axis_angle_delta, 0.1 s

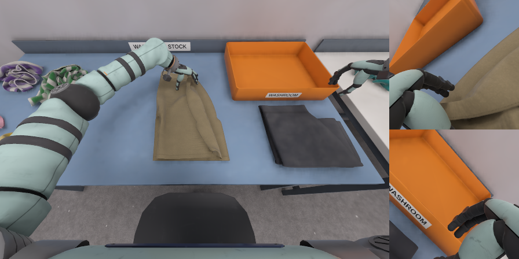R 513 -480 962, 0 0 -100, 100 0 0, 40, tips 13 13 105, 18 66 106, 3 65 105. L 661 34 838, 1 -2 -100, -43 90 -2, 81, tips 12 11 103, 18 -89 104, 3 -89 106. Base. Head 0 49. Camera 179 -2 1274, 48 0 -87, 0 -100 0

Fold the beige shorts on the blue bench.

right position: 0.0 0.0 0.0; gripper: 3.9; thumb: 0.0 -0.1 0.0; index: 0.0 0.0 0.0; middle: 0.0 0.1 0.0
left position: -0.1 0.1 0.2; rotation: -0.89 -0.37 -0.26 3.9; thumb: 0.0 0.1 0.0; index: 0.0 0.0 0.0; middle: 0.0 0.0 0.0
base: 0.0 0.0 0.0
